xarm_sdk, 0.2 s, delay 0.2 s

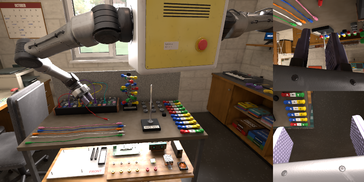R 366 -420 471, 0 0 -100, 0 -100 0, 94. L 395 366 138, -31 -56 -77, 73 -66 19, 27. Camera -514 268 528, 91 -23 -36, -25 -97 -1
right.set_servo_cartesian([366.2, -419.8, 471.2, 179.9, 0.0, 0.1])
right.set_gripper_position(850)
left.set_servo_cartesian([395.2, 366.2, 138.1, 166.2, 37.8, 39.1])
left.set_gripper_position(248)

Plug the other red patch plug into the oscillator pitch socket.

right.set_servo_cartesian([366.3, -420.0, 471.3, 180.0, 0.0, 0.1])
left.set_servo_cartesian([371.1, 309.4, 107.1, 172.2, 53.2, 52.6])
